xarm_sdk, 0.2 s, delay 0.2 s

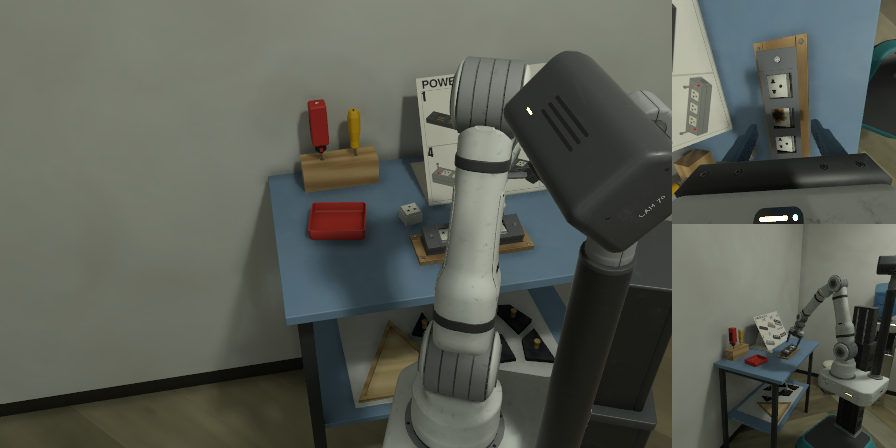R 66 -448 88, 11 -28 -95, -37 88 -31, 76. Base. Camera 37 671 958, 23 -75 -62, -97 -25 -6
arm.set_servo_cartesian([65.9, -448.1, 88.3, -162.2, -0.2, -157.4])
arm.set_gripper_position(587)
base.move(0.0, 0.0, 0.0)

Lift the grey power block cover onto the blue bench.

arm.set_servo_cartesian([71.3, -459.7, 51.0, -163.1, -0.2, -157.1])
arm.set_gripper_position(517)
base.move(-0.1, 0.0, 0.0)
